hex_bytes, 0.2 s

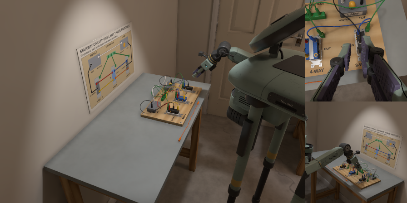R 255 663 1348, -52 78 34, 53 -1 85, 17. Base. Camera 823, -1 54 84, 100 2 0

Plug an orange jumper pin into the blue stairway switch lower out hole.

7F175E75395670C62FDBF800800800
